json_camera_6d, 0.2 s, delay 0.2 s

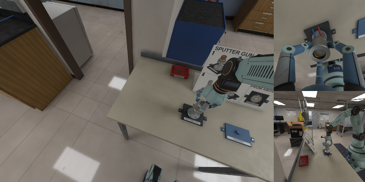R 336 74 571, 0 56 83, 33 78 -53, 49, tips 0 -32 146, 28 16 146, -28 17 146. Base. Camera 638, 0 -56 -83
{"arm": {"position": [0.336, 0.074, 0.571], "rotation": [0.944, -0.274, 0.185, 0.331, 0.782, -0.529], "gripper": 0.049, "thumb": [0.000, -0.032, 0.146], "index": [0.028, 0.016, 0.146], "middle": [-0.028, 0.017, 0.146]}, "base": [0.000, 0.000, 0.000]}

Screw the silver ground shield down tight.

{"arm": {"position": [0.336, 0.074, 0.570], "rotation": [0.955, -0.246, 0.167, 0.297, 0.791, -0.534], "gripper": 0.034, "thumb": [0.000, -0.024, 0.144], "index": [0.018, 0.011, 0.143], "middle": [-0.018, 0.010, 0.143]}, "base": [0.000, 0.000, 0.000]}
